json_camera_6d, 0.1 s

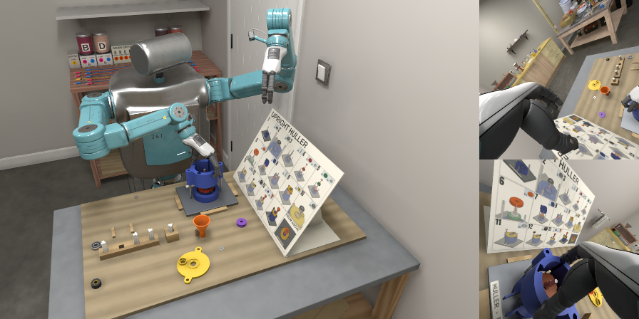R -122 34 1271, 0 83 56, 83 31 -46, 96, tips 16 -14 122, 21 103 125, 4 96 125. L 89 -203 1089, -1 83 56, 14 -55 82, 68, tips 15 -5 124, 23 -88 126, 7 -88 125. Base. Camera 881, 1 -83 -55
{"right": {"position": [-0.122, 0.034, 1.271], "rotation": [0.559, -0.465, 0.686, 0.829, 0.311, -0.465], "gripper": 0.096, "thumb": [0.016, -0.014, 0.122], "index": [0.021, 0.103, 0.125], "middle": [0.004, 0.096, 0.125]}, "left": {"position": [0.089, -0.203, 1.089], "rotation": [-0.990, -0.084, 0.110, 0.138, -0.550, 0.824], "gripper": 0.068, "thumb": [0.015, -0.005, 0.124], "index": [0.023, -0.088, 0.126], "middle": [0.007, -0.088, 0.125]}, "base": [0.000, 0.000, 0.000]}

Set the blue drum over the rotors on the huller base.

{"right": {"position": [-0.122, 0.039, 1.274], "rotation": [0.559, -0.464, 0.687, 0.829, 0.312, -0.464], "gripper": 0.083, "thumb": [0.016, 0.021, 0.127], "index": [0.020, 0.087, 0.128], "middle": [0.004, 0.087, 0.125]}, "left": {"position": [0.089, -0.203, 1.089], "rotation": [-0.990, -0.084, 0.110, 0.138, -0.550, 0.824], "gripper": 0.068, "thumb": [0.015, -0.005, 0.124], "index": [0.023, -0.088, 0.126], "middle": [0.007, -0.087, 0.125]}, "base": [0.000, 0.000, 0.000]}
